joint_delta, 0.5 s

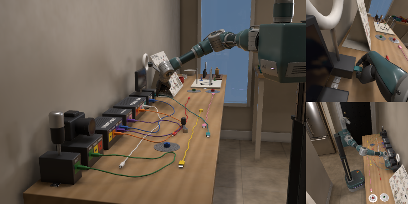R joints 88 80 -116 79 -134 68 -32, 462 -673 53, 40 -22 -89, -49 -87 0, 1, tips 6 43 120, 14 74 126, 7 45 62, -10 44 55, -22 42 50. Torso joints 741. Base. Camera 713 1231 454, -12 -97 -23, -99 12 -2

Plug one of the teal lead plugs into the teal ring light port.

R511532508537487514492501t500498500i500498500m500500500r500500500l500500500 B500500498
